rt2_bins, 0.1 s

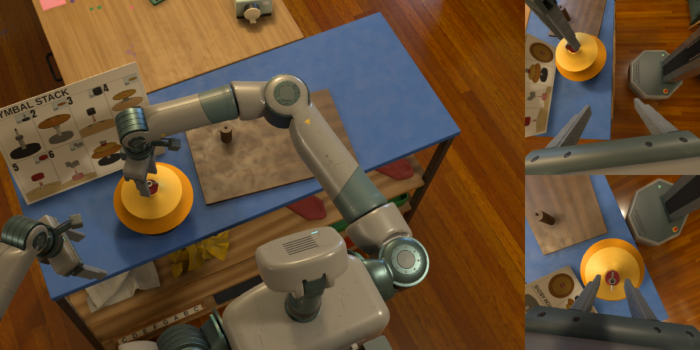R 564 162 175, 0 0 -100, -82 57 0, 55. L 423 356 202, 6 -34 -94, -99 -17 0, 100. Base. Camera -245 254 1719, 41 -21 -89, -41 -91 2

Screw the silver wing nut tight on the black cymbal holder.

0 128 128 128 128 128 133 146 128 128 128 128 128 128 55 128 128 128
